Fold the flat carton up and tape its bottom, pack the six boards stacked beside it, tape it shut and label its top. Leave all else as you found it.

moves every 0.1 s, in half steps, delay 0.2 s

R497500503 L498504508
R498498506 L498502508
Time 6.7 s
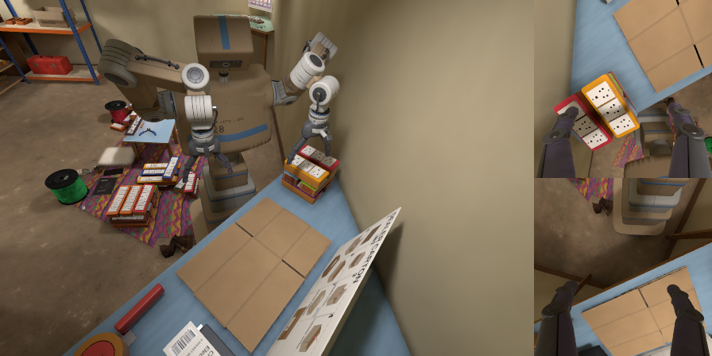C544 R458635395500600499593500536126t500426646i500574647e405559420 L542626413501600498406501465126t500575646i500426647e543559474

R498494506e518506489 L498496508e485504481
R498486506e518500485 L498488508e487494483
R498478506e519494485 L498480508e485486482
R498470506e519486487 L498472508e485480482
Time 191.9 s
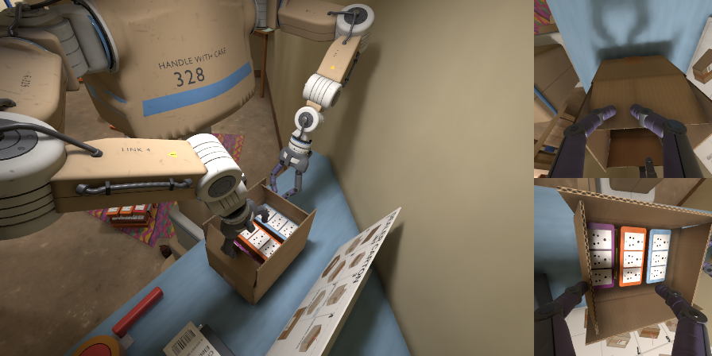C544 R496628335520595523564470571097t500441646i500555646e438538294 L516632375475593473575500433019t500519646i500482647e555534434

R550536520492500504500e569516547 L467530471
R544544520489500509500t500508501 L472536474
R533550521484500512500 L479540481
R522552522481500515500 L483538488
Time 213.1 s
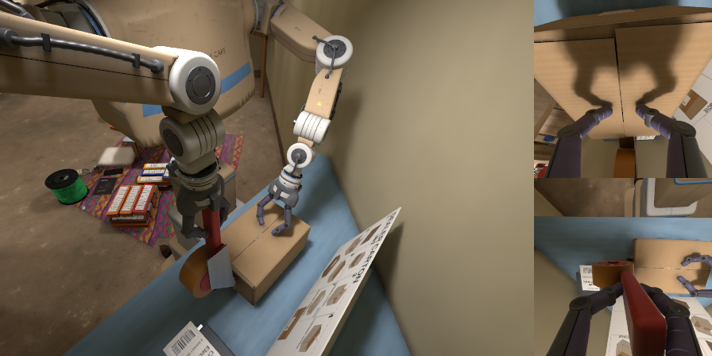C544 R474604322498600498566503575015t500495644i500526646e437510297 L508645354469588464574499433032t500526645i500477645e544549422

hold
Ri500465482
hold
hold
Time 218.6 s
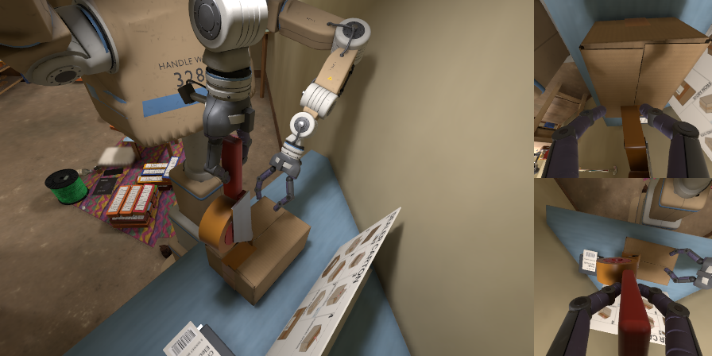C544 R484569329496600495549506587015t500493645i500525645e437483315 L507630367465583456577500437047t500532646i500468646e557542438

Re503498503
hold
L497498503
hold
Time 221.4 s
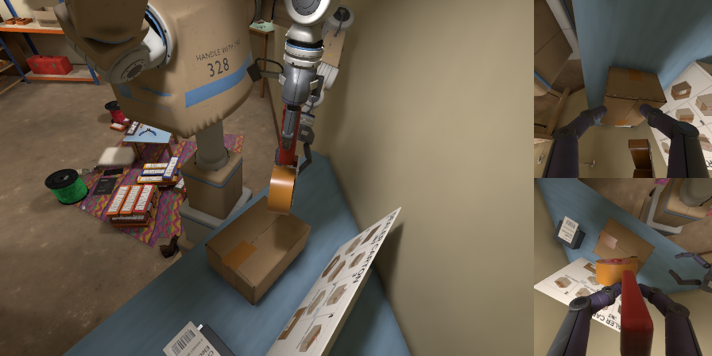C544 R512567352497600495518505598015t500493645i500525645e468482328 L524629400476581446591500459046t500532646i500469646e556542482

R529500520503432499500 L459506472487470500500t500498499i500504499
R534502524503426497500 L453506470485466500500t500489496i500516494
R536502526503424497500e521498528 L453506470487466500500t500496500i500504500
R534500526503422497500e521498532 L452506468487466500500t500498501
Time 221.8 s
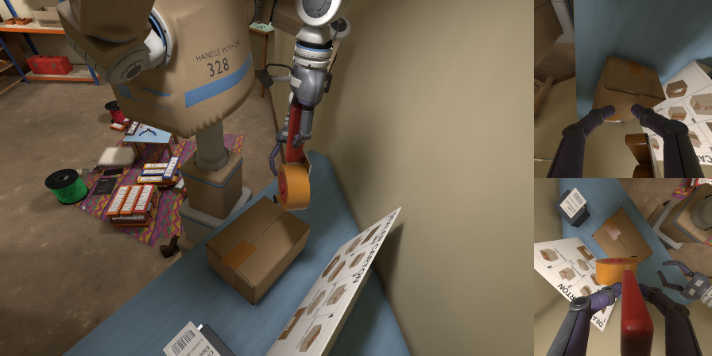C544 R518568355499600496478503598015t500493645i500525645e471482331 L517630394485577438597499476021t500519646i500482646e554549480

R534500524503422497500e520500529 L452506468485464500500t500501502
R534502524503424497500e522504530 L455506469485466500500t500493498i500511496
R533506527503424497500e524506531 L459508470487470500500t500501500i500499500
R530510531501424496500e524508529 L466510474489474501500t500495498i500509497
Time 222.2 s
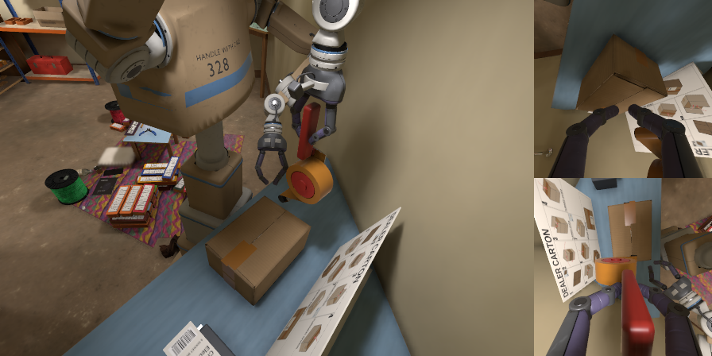C544 R526569360502600499428502569015t500493645i500525645e475482337 L508632387503570429600498502013t500516645i500486646e547563474

R523520539502424494500e524510529 L477514480494482500500t500503502i500494503
R521528547502424494500e526512529 L486516485496488501500
R518534550500424494500e528516530 L493518489
R516540554501424492500 L499518491
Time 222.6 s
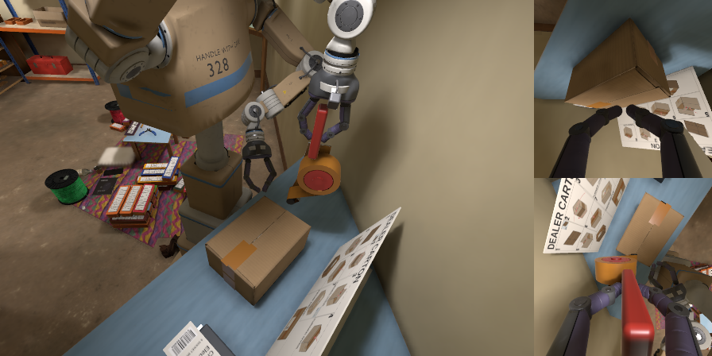C544 R533573367503600503402502518015t500493645i500525645e480483344 L501634381517565426598500522004t500512644i500492644e538572466

R513544550501428492500e532530519 L502518492
R509544545501436492500 L501516492i500499500
R502550534502446494500 L498516493
R495556523501456496500e528544498 L497514495
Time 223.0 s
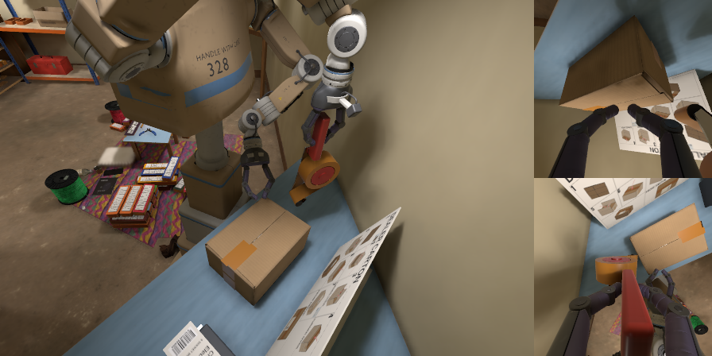C544 R537583378505600505408506461015t500493645i500525645e487488350 L501639378518564426597500524012t500515646i500486647e535574463

R491556514502466494500 L499510496
R491550510502474494500 L499508496
R491536508499482496500 L499506497
R492520506499490497500 L498502499
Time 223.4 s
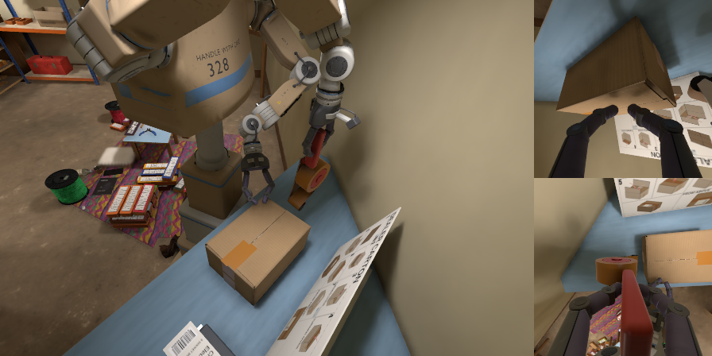C544 R538596384506600507427510432015t500493645i500525645e493496351 L501642376518564426597500524012t500515646i500486647e534575462

R495508503500494500500
Re505512491
hold
hold
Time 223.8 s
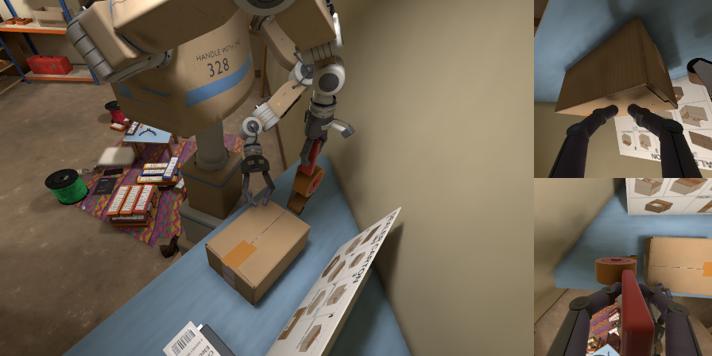C544 R537602385507599507435510425015t500493645i500525645e495499351 L501644376518564426597500524012t500515646i500486647e533576462

R494494500 L497500501t500503500i500497500
R490496497 L498502499
R487496494 L499506497i500498500
R484498491499502502500 L497508497
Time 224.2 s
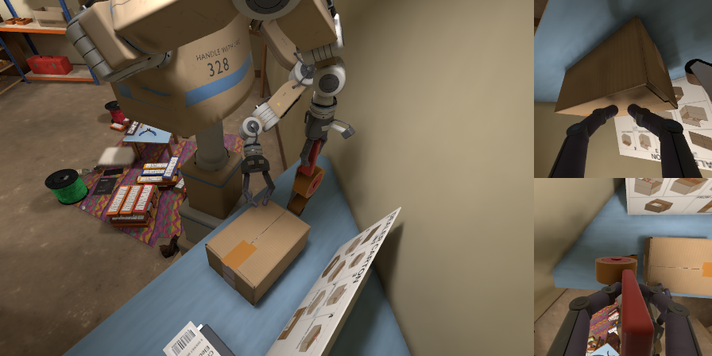C544 R537602384507599508435510425015t500493645i500525645e495500350 L501644376518564426597500524013t500515646i500486647e533576462

R480498485497502503500 L497508497499500497500
R477500480497500503500e498508480 L499506497
R474500477497500503500e498510479 L501508498
R474500475494500504500e496502486 L501508498
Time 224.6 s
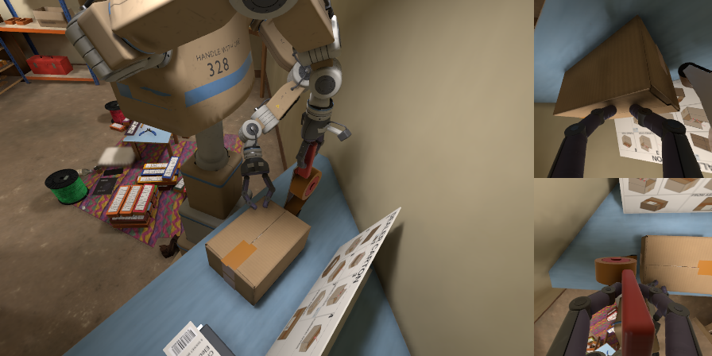C544 R533603382506600506434508425015t500493645i500525645e494500348 L501645375519564425597500524017t500517646i500483647e532577461

R474498475494500504500
R478498476494500504500
R483498482496500505500 Li500499500
R485498487496500505500
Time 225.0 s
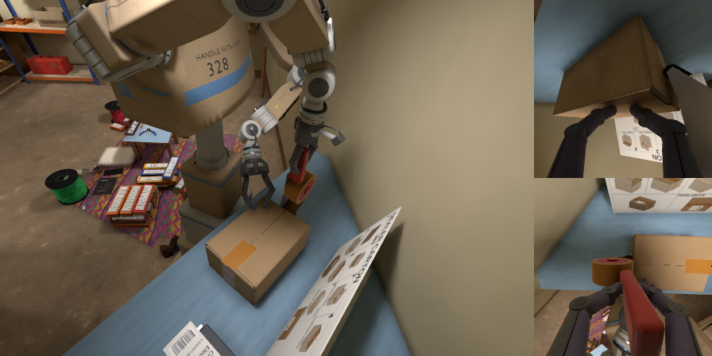C544 R529604378503600503434504425015t500494644i500526646e493500344 L501646374519563425597500524018t500518646i500483646e531577461

R488496490
Li500500501
Lt500499500i500503500
Lt500495499i500508498
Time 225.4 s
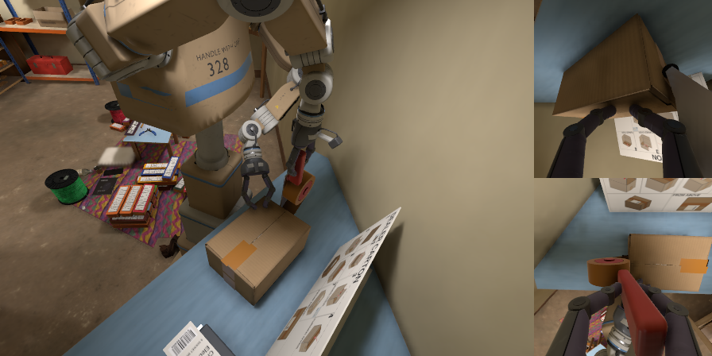C544 R527604375502600503434504425015t500493645i500525646e492500342 L501646374519563425597500524018t500517645i500483646e531577461

Lt500493498i500510497
R494492494 Lt500494498i500509497
R493484496 Lt500497499i500504499
R493474496 Lt500504502i500492503
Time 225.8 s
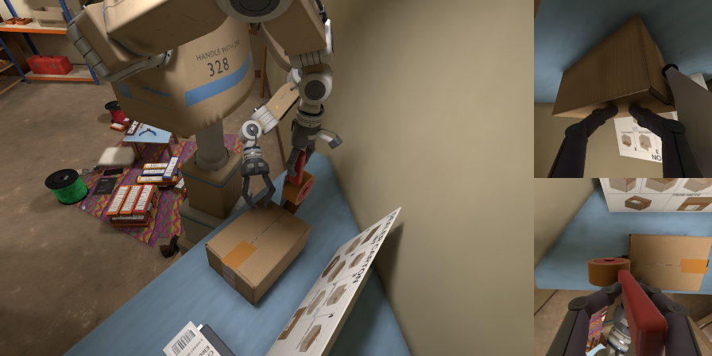C544 R526604375502600503434504425015t500493645i500525646e492500342 L502646374519563425597499524011t500515645i500488645e531577461

R491466495 Lt500505502
R491474495 Lt500505502
Lt500504502
R495496496494500504500 Lt500504502i500494501
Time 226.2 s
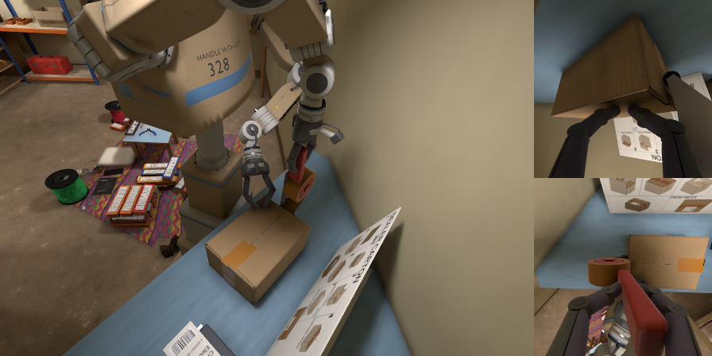C544 R527601375502600503434504425015t500493645i500525646e490497341 L502646374519563425597499524010t500515645i500489645e531577461

Li500494502
Li500494502
R496496499500500500500 L498498499500500500500
Rt500526483 Lt500504503i500494502
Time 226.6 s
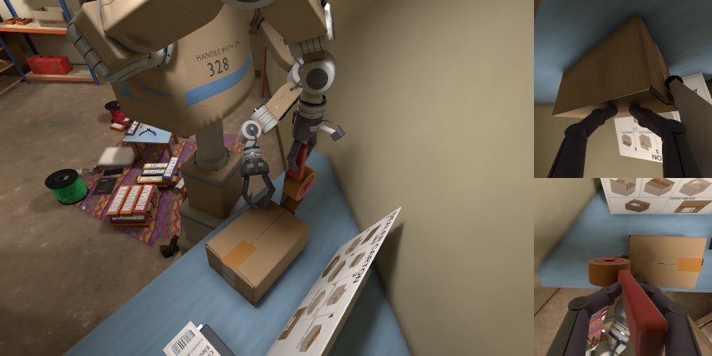C544 R526599375503600503434504425015t500493645i500525646e490496341 L501646374519563425597499524015t500517645i500485646e531577461

Lt500503502
hold
hold
R492462493506500496500 L497506501501500503500t500501500i500499500
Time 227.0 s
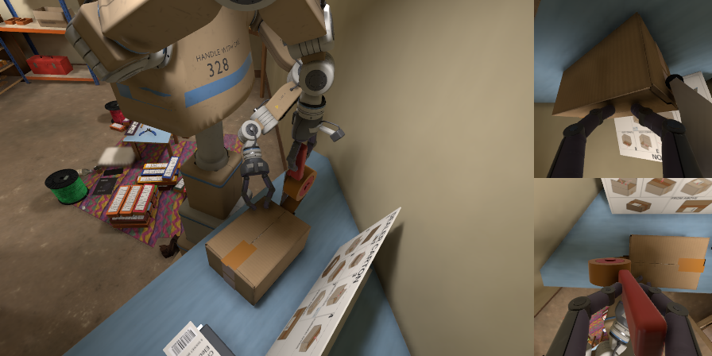C544 R526599375504600505434506425015t500493645i500525646e489496340 L501645374519563425597499524022t500519647i500481647e531577461

R485432487512500489500 L497510501
R485442487512500487500 L497512501t500500499i500501500
R490466493511500491500 L497512501504502501500i500502500
R498484499508500496500 Li500502500
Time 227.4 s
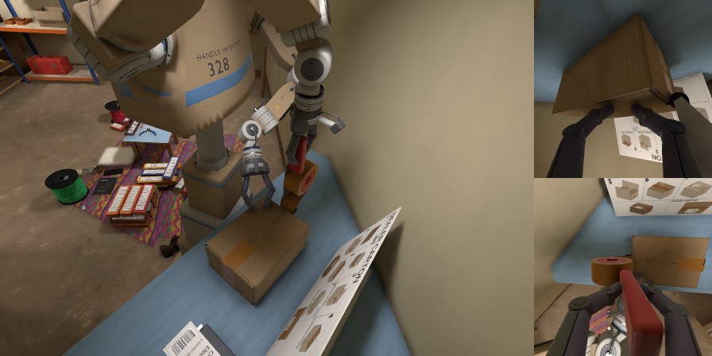C544 R525590373510599510435514426015t500493644i500525646e484493335 L501645374519563425597500525023t500519647i500480647e531577461

R501492503 Lt500498500i500502500
Lt500497500
Lt500496500
Li500503500
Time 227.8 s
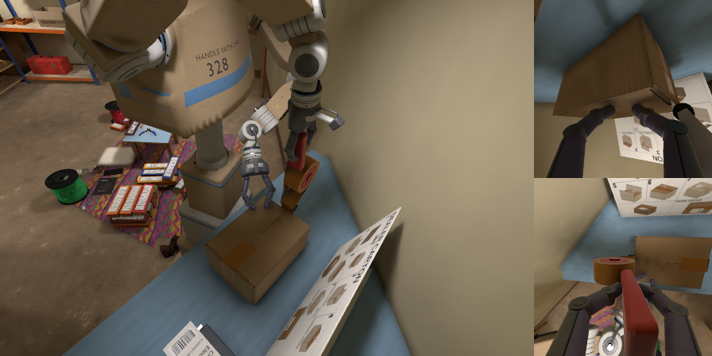C544 R525588372512598514435519426015t500493644i500525646e480491330 L501645374518564425597500524023t500520646i500481647e531577461

R494496498501500498500 Lt500496500
R491496495 Lt500495499i500504499
R486496491 L499512502502500501500
R483498488503498497500 Lt500495499i500505499
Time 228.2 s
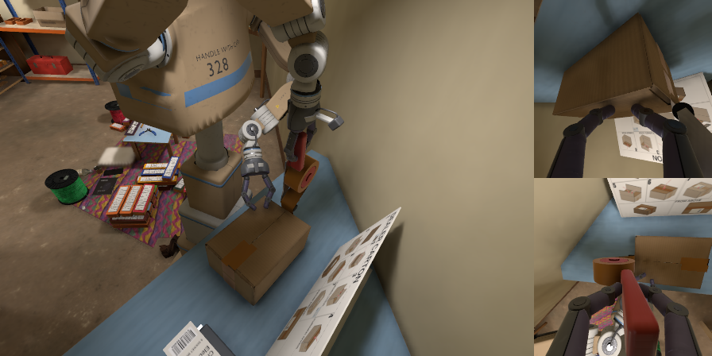C544 R524588372513598514435519426015t500493644i500525646e479491329 L501645374518564425597500524022t500520647i500481647e531577461

R483500488 Lt500495499i500505499
R483502488 Lt500495499
R486504491
R492504493 Lt500494499i500504499
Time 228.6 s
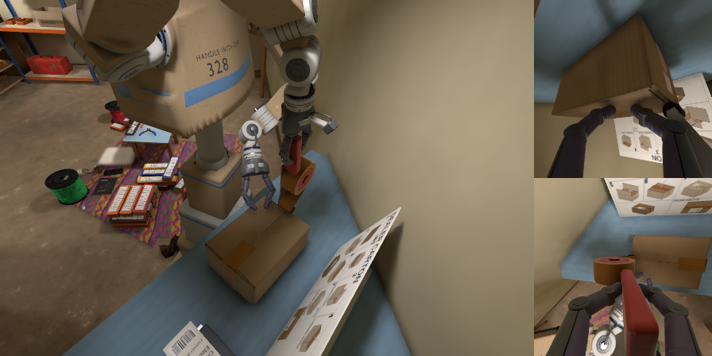C544 R521589370514598515436521426015t500493644i500525646e477492326 L502645374519564425597500524020t500519646i500483647e531577461

R495506496
hold
R497506501t500525485i500464484 Li500501500
Li500498500
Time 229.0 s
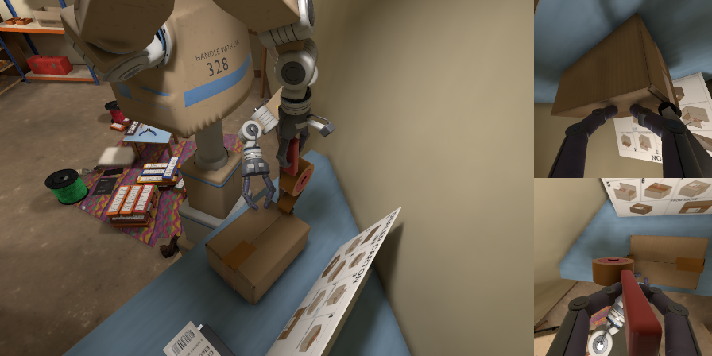C544 R520589368514598515436521426015t500494644i500525646e476492324 L502646374519564425597499525015t500518646i500486646e531577461

Li500497501
hold
R496506501 Lt500499499i500494501
R491506495 Lt500500499i500493501
R485506487 L493512502
R476504478 Lt500501500i500492501
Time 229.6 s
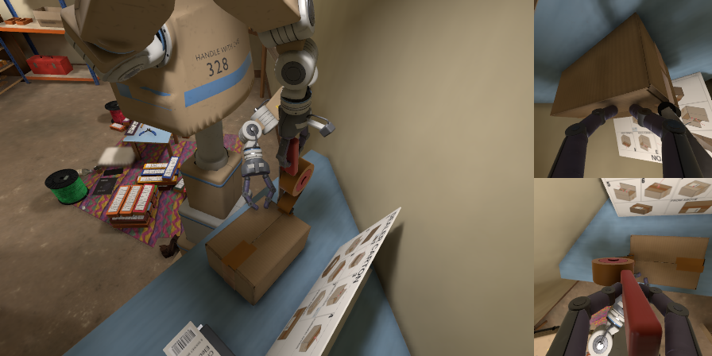C544 R520589368514598515436521426015t500494644i500525646e476492324 L502646374519564425597499525016t500517646i500485646e531577461

R468502469 L494510504i500492501
R462500461e465516457 Lt500501501i500491502
R457500457e460520454 Lt500501501
R455498456e458524455 Lt500502501
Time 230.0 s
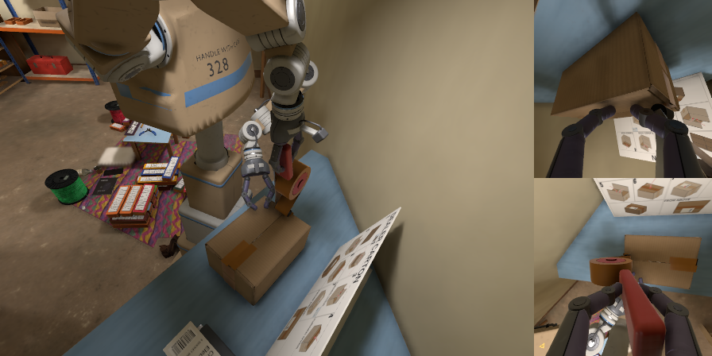C544 R515590363515598516436522426015t500493644i500525646e471493319 L502646374519564425597500524021t500518645i500481645e531577461

R457498457e455524458 Li500494502
R460498456e453520464 Lt500502501
R464498455501500503500e450522465 L497510503t500501501i500496502
R466498456503500505500e455530469 Lt500497499i500504499
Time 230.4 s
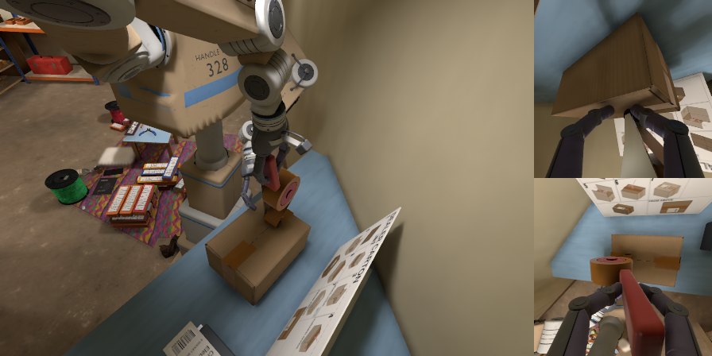C544 R506590353515598516436522426015t500494644i500525646e461498309 L502646374519564425597500524023t500519645i500480646e531577461

R467498454e456528473 Lt500494499i500508498
R469498452503500505500e457532476
R469498452502500507500e462532480 Lt500495499
R471498453502500507500e465524485 Lt500503501i500495502
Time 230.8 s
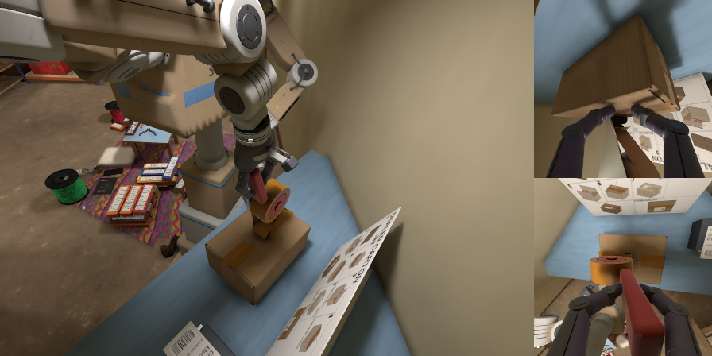C544 R499589342512598518436522426015t500494644i500525646e449503301 L502646374519564426597499524018t500519645i500484645e531577461

R471498453502500507500e468516490
R476498463e477510495 L494508504
R483496474499500504500 L496506505t500503502i500495502
R495484490 L499498510i500495502
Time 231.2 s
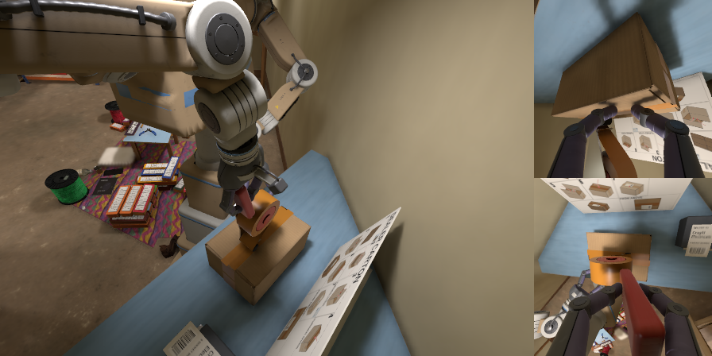C544 R493589331508598520435521427015t500494644i500525646e439509297 L501646374519564426597499524019t500520645i500484645e531577461

R504470506496502505500 L499486516i500495501
R513454519494504506500 L504470528504504501500i500496501
R519442527492506504500e531448527 L509460543508510502500t500499500i500499500
R515444526492514504500 L520458561514518502500t500498499i500501500
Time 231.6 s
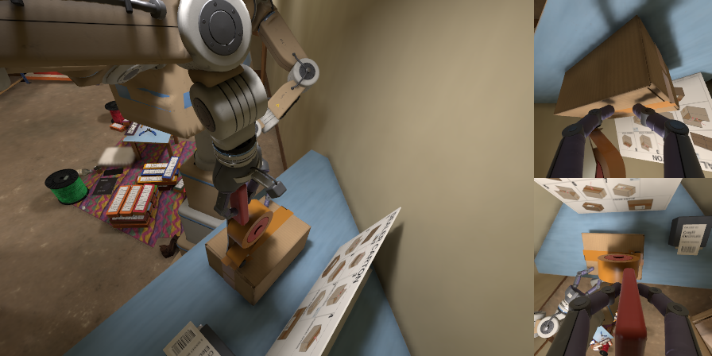C544 R492586328505598518434517427015t500493645i500525646e438508297 L501644376518565426597500523026t500522647i500479647e533576462

R512450523494520504500 L528458576519526500500e560456563
R511456518494524504500 L538462586523532499500e560434557
R510458516494526504500 L543464589529534501500
R508462515494524504500e519464527 L542466587529532501500
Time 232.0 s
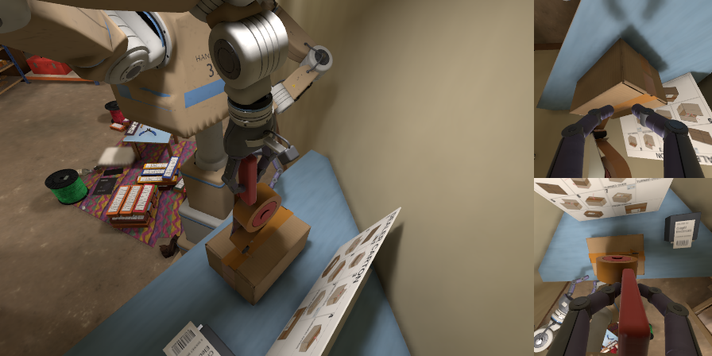C544 R496575333503599512425511435015t500493645i500525646e443498302 L506635390507573432600498508025t500520646i500479647e544570473

R508464513494522504500e516460530 L537470581525528500500
R505472512495516503500e512472523 L525478560519520500500
R501480509497510501500e510486514 L517486539515514500500
Re506494508 L507492519508508501500
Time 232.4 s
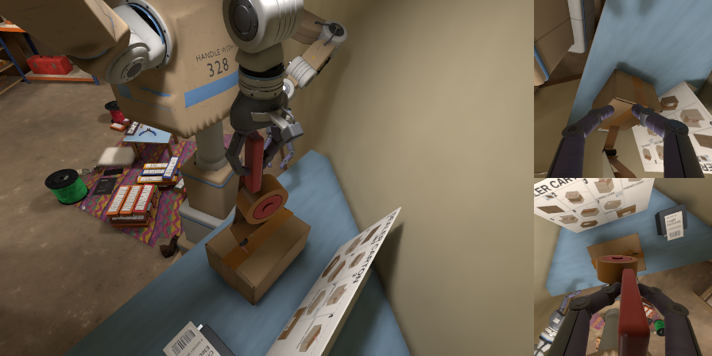C544 R498568335501600507414505449015t500493645i500525646e447490308 L514629408493584447599499486024t500520646i500480647e554553484

R499494504500502500500 L502496507
R499496504
hold
hold
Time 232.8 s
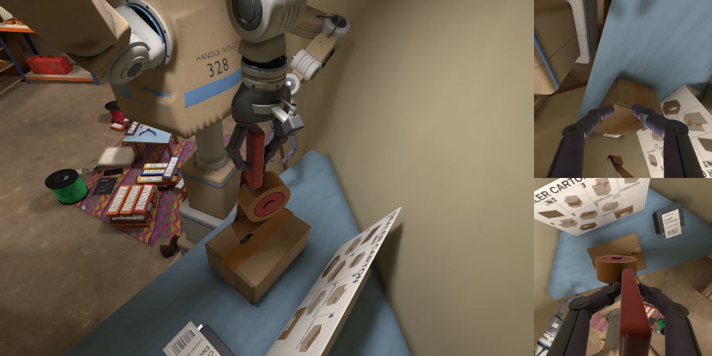C544 R498566336501600506412504452015t500493645i500525646e447488310 L516628411490587451598500481024t500520646i500480647e555548486

hold
hold
L499500504
hold
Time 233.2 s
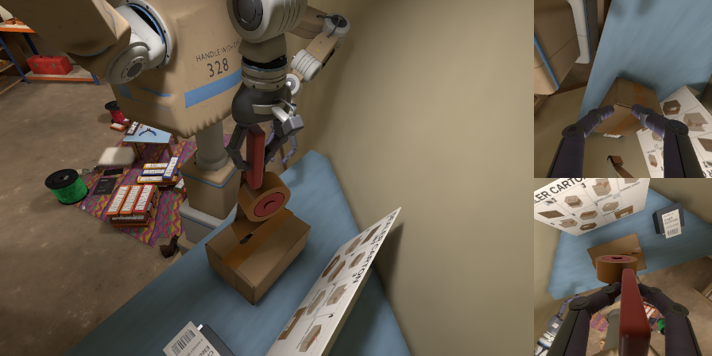C544 R498567336501600506413504452015t500493645i500525646e447488310 L516628411490587451598500481024t500520646i500480647e555548486

L499498504
hold
hold
B500498496
B500492484
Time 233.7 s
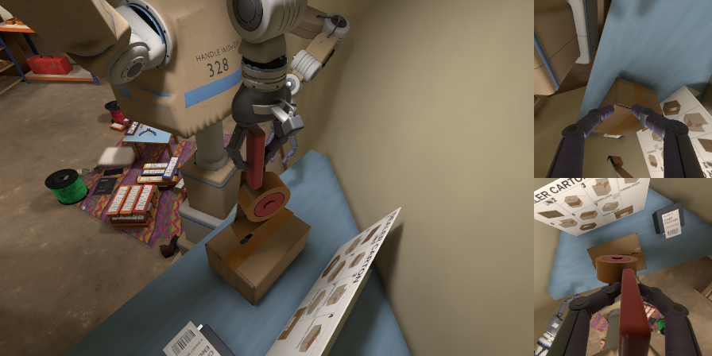C544 R498567336501600506413504452015t500493645i500525646e447488310 L516628411490587451598500481024t500520646i500480647e555548486

B500484468
B501477454
B501472442
B500469436
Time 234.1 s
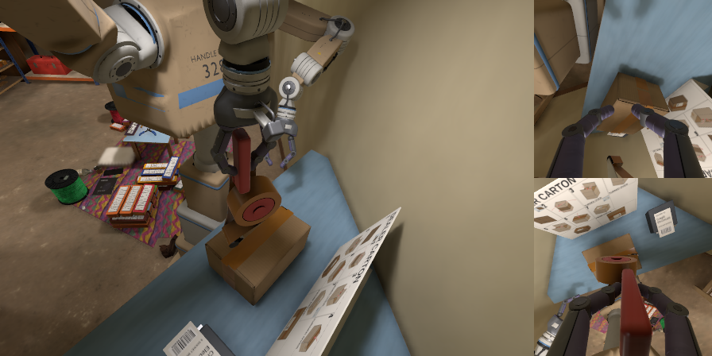C544 R490566330501600506409504458015t500493645i500525646e440488307 L513628403487586452597500474024t500520646i500480647e557548478

B499467433
B500469437
B500473444
B500478456
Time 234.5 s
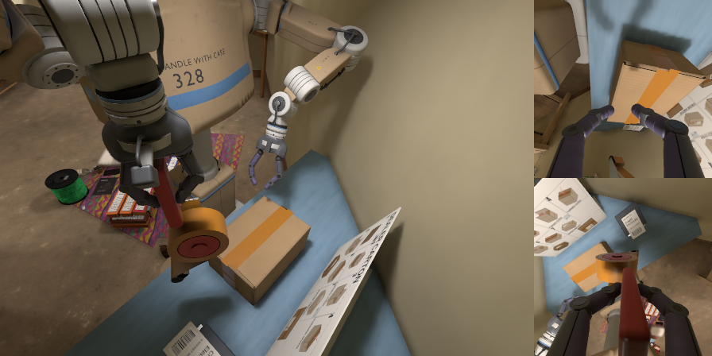C544 R463567310503600506403504476015t500493645i500525646e411488300 L500628378478587456590500456024t500520646i500480647e558548445

B500485470
B500494487
hold
hold
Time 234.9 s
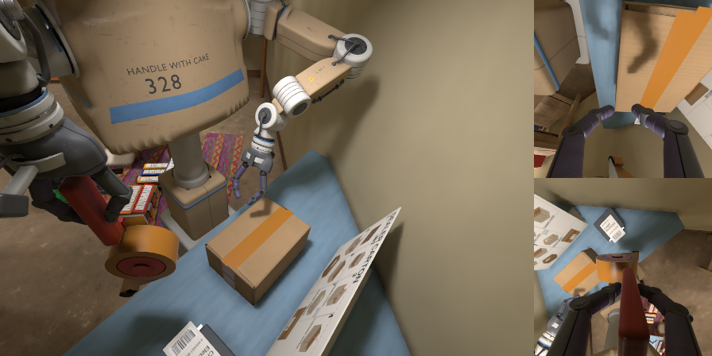C544 R446567303504600505401504488015t500493645i500525646e390488298 L490628366473587458584500446024t500520646i500480647e555548422

hold
hold
hold
hold
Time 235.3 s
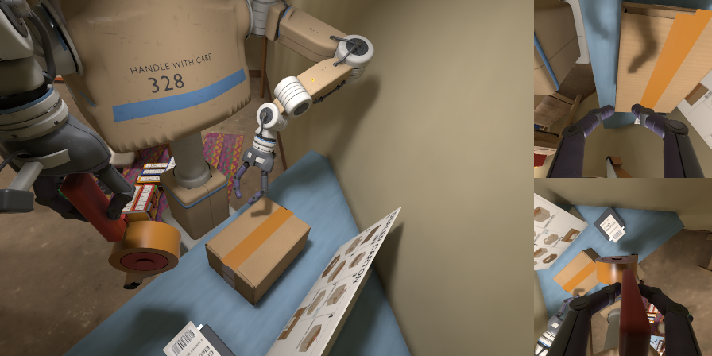C544 R446566303503600505401504488015t500493645i500525646e389488298 L490628367473587458584500445024t500520646i500480647e555548421

hold
hold
R496506499496506501500
R490520486491512503500
